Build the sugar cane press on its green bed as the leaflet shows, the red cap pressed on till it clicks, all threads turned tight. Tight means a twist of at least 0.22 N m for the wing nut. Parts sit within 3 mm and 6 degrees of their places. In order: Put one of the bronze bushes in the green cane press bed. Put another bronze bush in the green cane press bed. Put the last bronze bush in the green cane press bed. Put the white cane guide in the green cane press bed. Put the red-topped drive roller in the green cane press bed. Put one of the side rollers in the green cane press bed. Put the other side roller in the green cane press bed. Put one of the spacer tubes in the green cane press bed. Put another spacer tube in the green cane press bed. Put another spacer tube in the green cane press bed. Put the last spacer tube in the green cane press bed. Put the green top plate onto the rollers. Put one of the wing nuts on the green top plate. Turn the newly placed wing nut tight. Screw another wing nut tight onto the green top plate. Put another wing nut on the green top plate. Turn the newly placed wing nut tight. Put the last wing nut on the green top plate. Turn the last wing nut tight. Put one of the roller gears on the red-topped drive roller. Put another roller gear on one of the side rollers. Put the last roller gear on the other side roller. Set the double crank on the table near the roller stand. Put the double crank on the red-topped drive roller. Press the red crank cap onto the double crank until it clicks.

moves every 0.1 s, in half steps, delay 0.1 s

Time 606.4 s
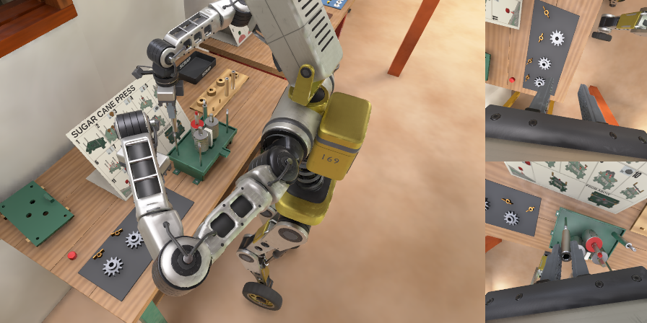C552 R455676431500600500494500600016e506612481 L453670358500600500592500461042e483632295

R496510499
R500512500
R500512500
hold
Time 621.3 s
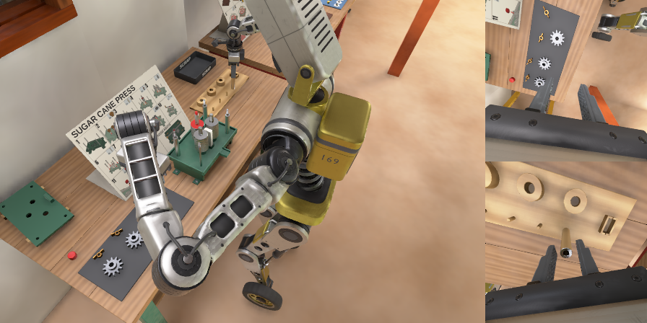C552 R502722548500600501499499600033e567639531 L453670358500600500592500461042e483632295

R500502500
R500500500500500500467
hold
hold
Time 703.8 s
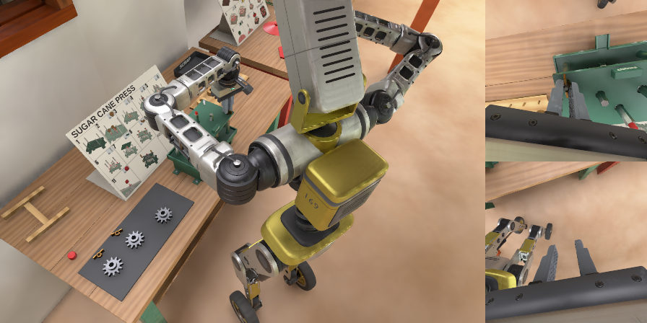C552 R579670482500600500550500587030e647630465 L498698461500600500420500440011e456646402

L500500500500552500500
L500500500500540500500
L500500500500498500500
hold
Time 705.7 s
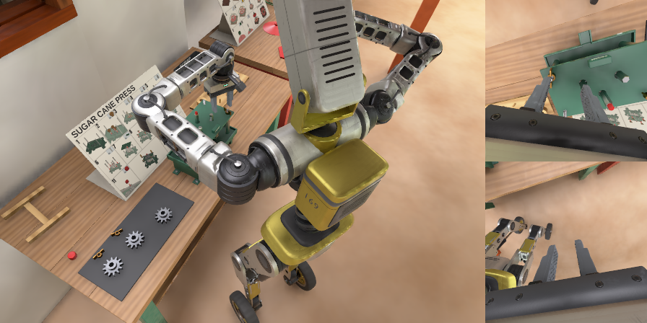C552 R579670482500600500550500587030e647630465 L492688454500600500419500442050e450641396

L467478460500462500500
L467484458500462500500
L467488460500464500500
L467494460498464499500
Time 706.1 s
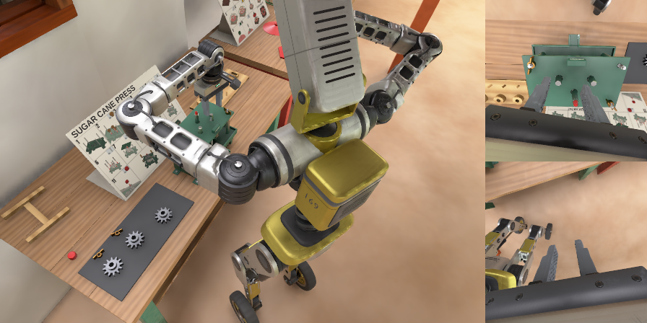C552 R579670482500600500550500587030e647630465 L485683445500600501439500421050e443639387

L467500460498462499500
L467504460500462500500
L467506460500464500500
L467508460498464499500
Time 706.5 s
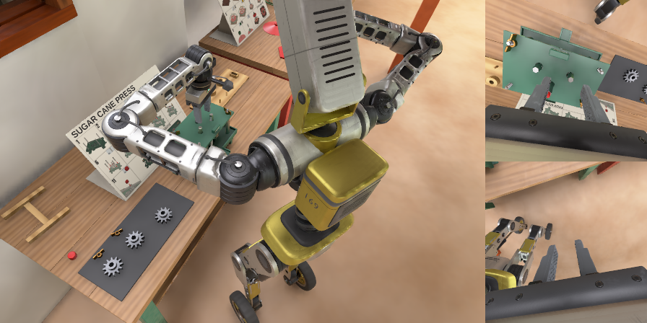C552 R579670482500600500550500587030e647630465 L477683436500600501464501407050e438639377

L467510460498462499500
L467512460500462500500
L467514460500464500500
L466514462500464500500
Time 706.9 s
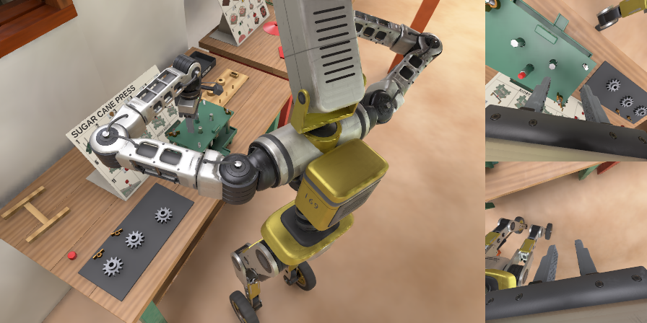C552 R579670482500600500550500587030e647630465 L470685427500600500492500400050e434641365

L466516462500464500500
L467518460498464499500
L467518460498462499500
L467520460499462502500
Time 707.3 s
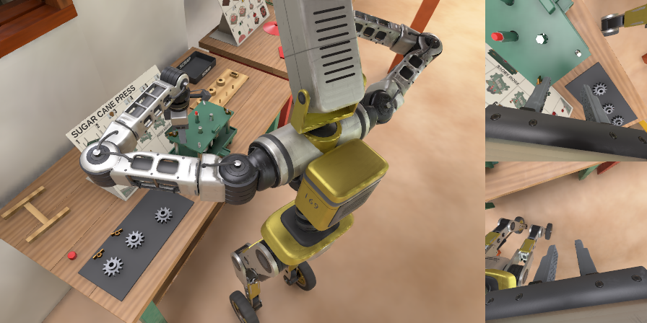C552 R579670482500600500550500587030e647630465 L462688418501600500520500402050e432643353

L467522460499464502500
L467524460500464500500
L467528460500462500500
L467530460500462500500
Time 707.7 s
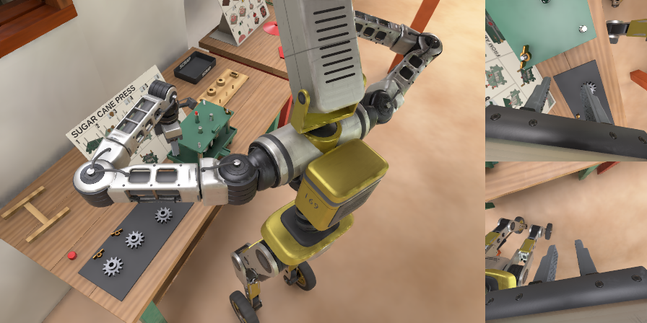C552 R579670482500600500550500587030e647630465 L455693409500600500547500412050e432644341

L467528460500464500500
L467528460500464500500
L467528460500464500500
L467530460500462500500
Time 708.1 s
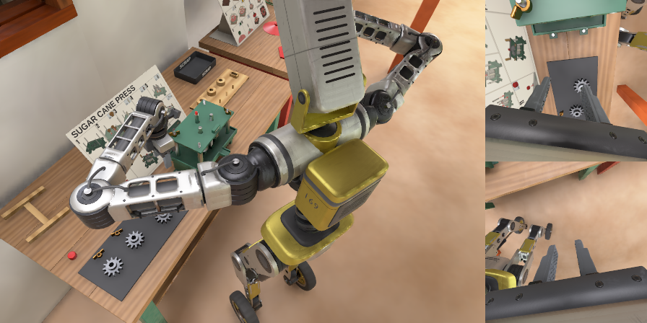C552 R579670482500600500550500587030e647630465 L448700400500600500570500429050e434646329

L467530460500462500500
L467528460500464500500
L465528459500464500500
L465528459500462500500
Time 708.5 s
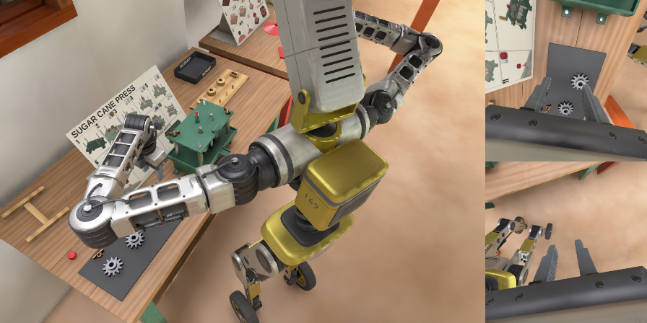C552 R579670482500600500550500587030e647630465 L440706392500600500587500452050e437646320

L467530460500462500500
L467530460500464500500
L466528462500464500500
L467528460500464500500
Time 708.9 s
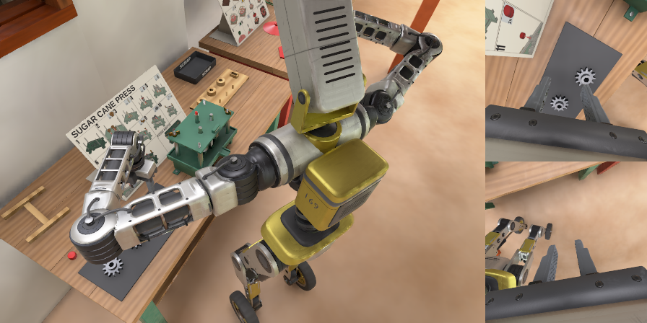C552 R579670482500600500550500587030e647630465 L433713383500600500598500479050e441645312

L467528460500464500500
L467530460500462500500
L467528460500462500500
L467528460500464500500
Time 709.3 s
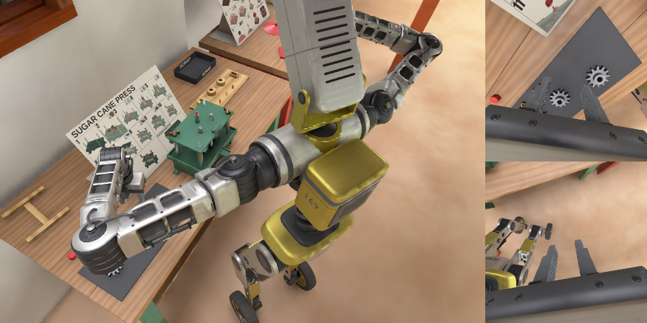C552 R579670482500600500550500587030e647630465 L425719374500600500600500507050e444643307

L467528460499464502500
L469530460499464502500
L468528462500464500500
L471528465500468500500
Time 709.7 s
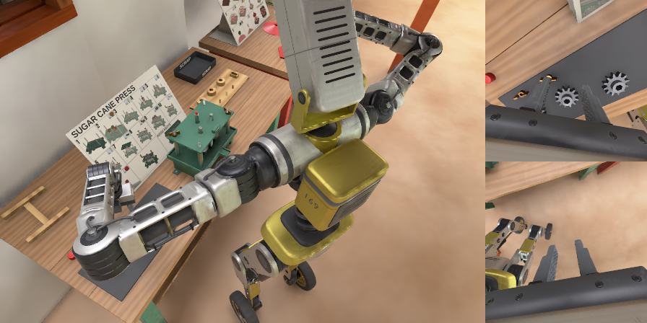C552 R579670482500600500550500587030e647630465 L418726365500600500594500535050e445642304

L476530471500472500500
L483530480500480500500
L491526489500490500500
L495516496
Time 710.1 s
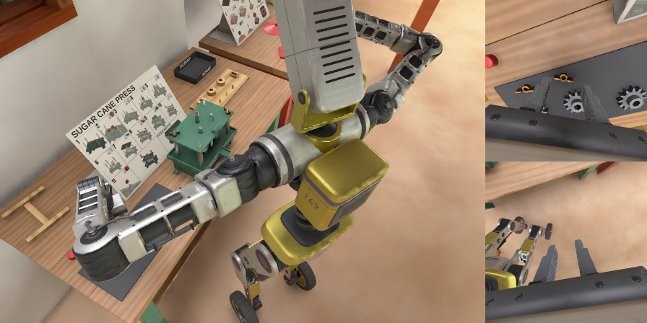C552 R579670482500600500550500587030e647630465 L413732358500600500584500554050e445642305

hold
L500502500
hold
hold
L502510501
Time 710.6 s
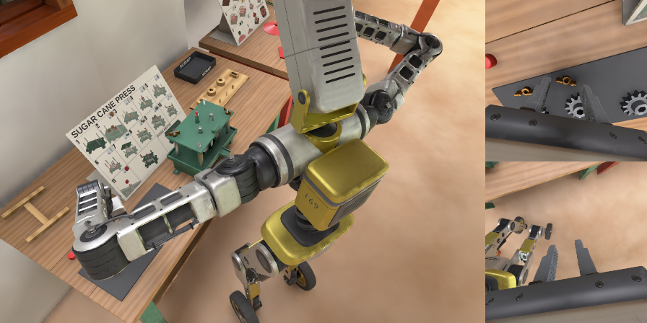C552 R579670482500600500550500587030e647630465 L412735358500600500584500555050e445643305

L503526499
L503532499
L503526499500498500500
L501516498
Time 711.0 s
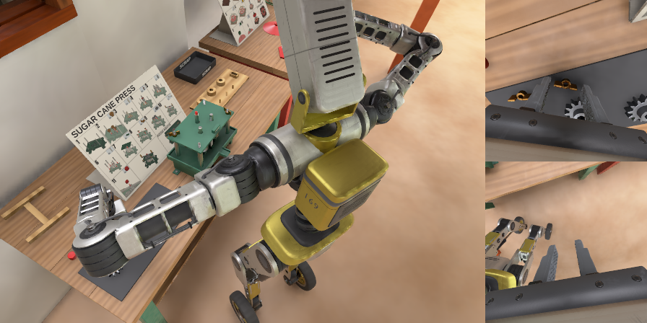C552 R579670482500600500550500587030e647630465 L412740358500600500584500555050e444644307

hold
hold
L500500500500500500460
L500500500500500500460
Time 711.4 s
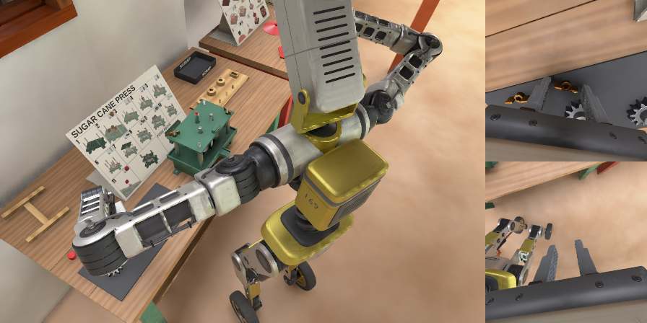C552 R579670482500600500550500587030e647630465 L412741357500600500583500556049e443645307

L500500500500500500490
L500500500500500500490
L500500500500500500490
L501486504
L505466510
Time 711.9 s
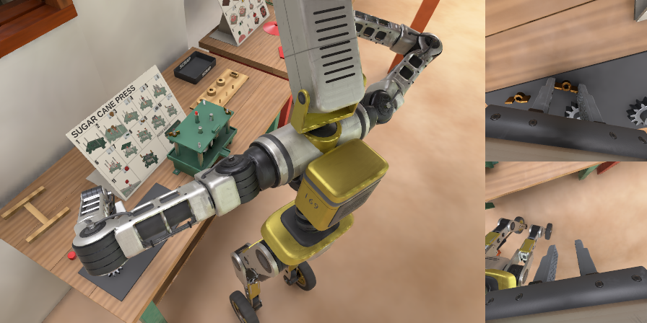C552 R579670482500600500550500587030e647630465 L412741357500600500583500556037e443645307

L517450526
L528442549
L535438566498502499500
L541438574
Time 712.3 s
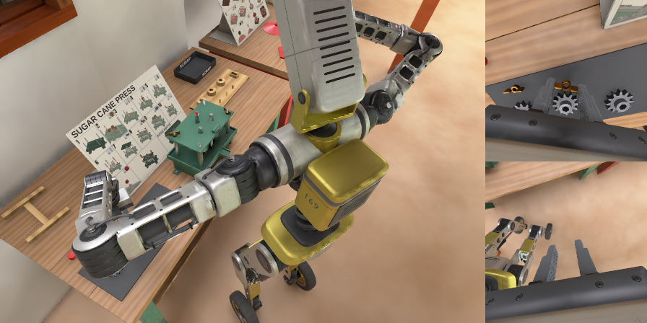C552 R579670482500600500550500587030e647630465 L417730365500600500583500555037e444643306

L543440575
L543440575
Re501500498 L540438576e478504543
L540438576500502500500
